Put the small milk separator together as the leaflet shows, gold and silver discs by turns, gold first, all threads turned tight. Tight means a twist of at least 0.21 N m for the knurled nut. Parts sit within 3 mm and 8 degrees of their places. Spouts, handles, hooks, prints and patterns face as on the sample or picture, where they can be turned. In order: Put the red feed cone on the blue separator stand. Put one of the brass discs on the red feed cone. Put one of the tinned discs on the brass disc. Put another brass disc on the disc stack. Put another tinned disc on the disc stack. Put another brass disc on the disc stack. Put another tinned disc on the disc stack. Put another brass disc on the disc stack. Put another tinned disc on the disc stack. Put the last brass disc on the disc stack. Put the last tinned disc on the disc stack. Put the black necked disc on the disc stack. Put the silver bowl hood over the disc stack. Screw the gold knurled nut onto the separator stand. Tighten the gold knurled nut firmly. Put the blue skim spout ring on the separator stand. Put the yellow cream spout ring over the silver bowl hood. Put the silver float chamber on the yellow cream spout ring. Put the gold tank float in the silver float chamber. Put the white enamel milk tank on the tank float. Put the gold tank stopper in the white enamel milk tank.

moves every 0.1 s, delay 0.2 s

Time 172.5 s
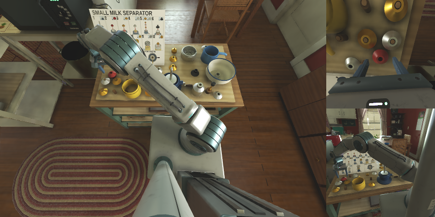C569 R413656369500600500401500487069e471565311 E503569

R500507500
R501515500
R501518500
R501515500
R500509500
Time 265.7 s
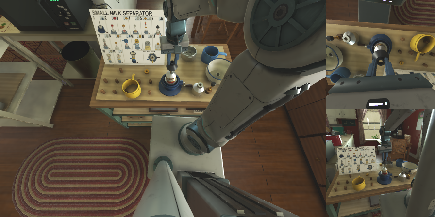C569 R511613347500600500401500485022e535513273 E503569

R500524500
R500521500
R500519500
R500513500
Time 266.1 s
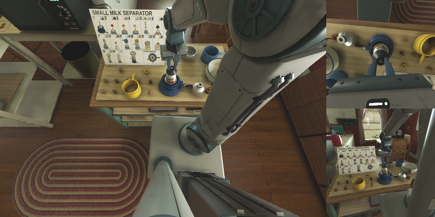C569 R512624347500600500401500485022e532514278 E503569

R500507500500500500513
R500502500
hold
hold
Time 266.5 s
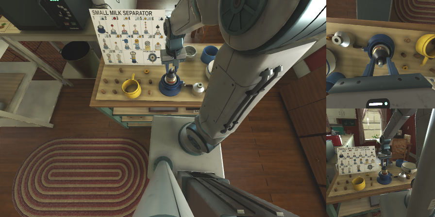C569 R512627347500600500401500485035e530515280 E503569

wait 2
R502483500
R506468499
R520467495
R535479492
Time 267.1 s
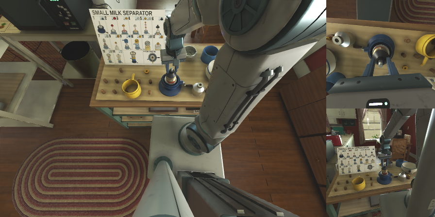C569 R512623347500600500401500485035e534514276 E503569

R546497490
R551513488500499500515
R551525488
R549531489
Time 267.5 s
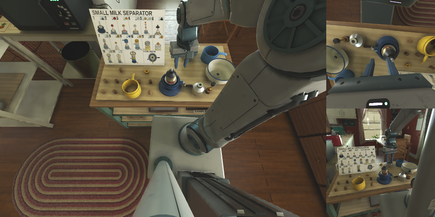C569 R527617344500600500401500485035e540513269 E503569

R546535490
R541537491
R532535492
R522529495e490505528
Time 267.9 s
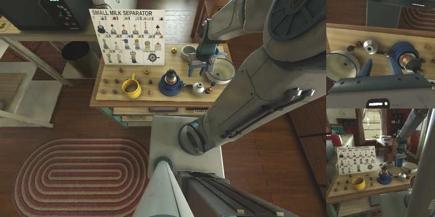C569 R547630339500600500401500484050e540513275 E503569

R511517498e492504518
R503506499
R501500499500500500500
hold
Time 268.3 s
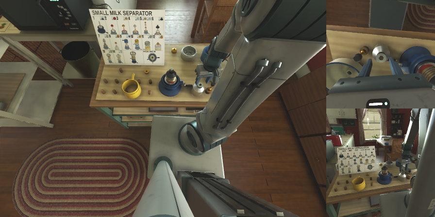C569 R555640337500600500401500484050e537515282 E503569

hold
hold
R498510500
R497520499
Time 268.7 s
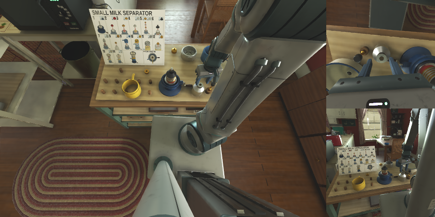C569 R556640337500600500401500484050e537515282 E503569

R498518499
R500508499
hold
hold
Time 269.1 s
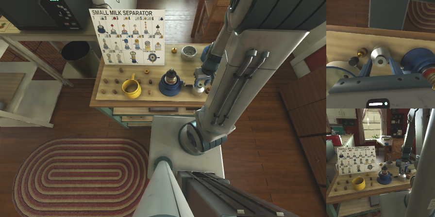C569 R555646337500600500401500484050e535516288 E503569

R500500500500500500475
R500500500
hold
hold
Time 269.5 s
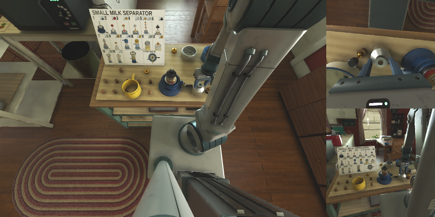C569 R555646337500600500401500484032e535516289 E503569

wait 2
R499484500500500500490
R497466501
R492452502
R486447504
